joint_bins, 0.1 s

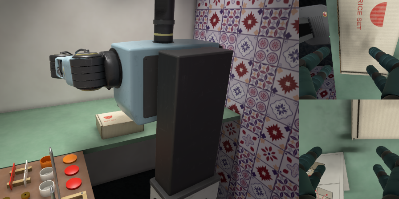R joints 73 26 -85 69 77 -83 -40, 558 -144 114, 0 0 -100, 12 99 0, 90, tips 18 -53 131, 19 53 131, -19 53 131, -19 -53 131. L joints 83 12 -95 88 86 -85 -110, 425 -21 155, -7 1 -100, 99 -11 -7, 64, tips 19 40 131, 19 -40 131, -19 -40 131, -19 40 131. Torso joints 764. Base. Camera -526 389 607, 80 -47 -37, -50 -86 1

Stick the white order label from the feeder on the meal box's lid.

127 127 127 126 128 130 127 206 128 128 128 128 128 128 128 128 128 128 128 128 127 127 126 127 127 130 128 148 128 128 128 128 128 128 128 128 128 128 128 128 134 128 128 128
